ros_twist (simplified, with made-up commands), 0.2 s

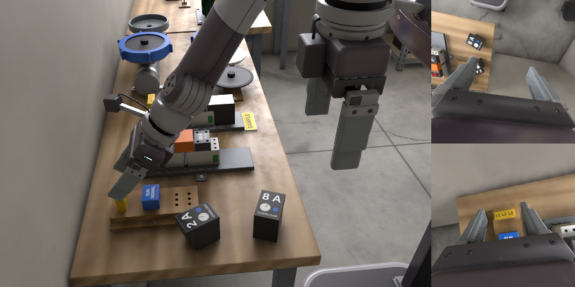R 666 8 86, 61 1 -79, -1 -100 -2, 65. L 364 199 314, 0 0 -100, 0 100 0, 94. Base. Camera 522 557 590, -5 -78 -62, -100 8 -3

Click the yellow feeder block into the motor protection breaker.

right_twist: {linear: {x: 0.026, y: 0.002, z: -0.088}, angular: {x: -0.01, y: -0.02, z: 0.04}}
right_gripper: {position: 0.065}
left_twist: {linear: {x: 0.000, y: 0.000, z: 0.000}, angular: {x: 0.00, y: 0.00, z: 0.00}}
left_gripper: {position: 0.094}
cmd_vel: {linear: {x: 0.000, y: 0.000}, angular: {z: 0.00}}
